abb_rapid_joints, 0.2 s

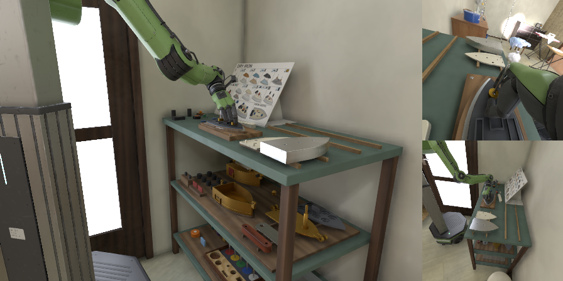R joints 7 33 75 -113 153, 324 -517 837, 4 -29 -96, -94 -33 6, 15, tips 16 25 107, 17 67 107, 7 43 70, -10 40 62. Torso joints 800. Base. Camera -694 -645 1050, 94 20 -26, 21 -98 -1
MoveAbsJ [7.1,33.3,74.8,-113.0,152.5], vmax, fine, tool0;
g_MoveTo 15.3;
Set_thumb [16.4,24.7,106.8];
Set_index [17.4,66.8,107.3];
Set_middle [6.5,43.3,69.6];
Set_ring [-10.2,39.9,62.3];
Set_torso [800.3];
Set_base [0.0,0.0,0.0];

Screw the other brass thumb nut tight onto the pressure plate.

MoveAbsJ [4.2,34.0,78.6,-111.1,150.2], vmax, fine, tool0;
g_MoveTo 15.6;
Set_thumb [16.3,23.8,106.7];
Set_index [16.9,66.3,107.2];
Set_middle [6.5,43.3,69.4];
Set_ring [-10.2,39.9,62.0];
Set_base [0.1,0.0,0.0];
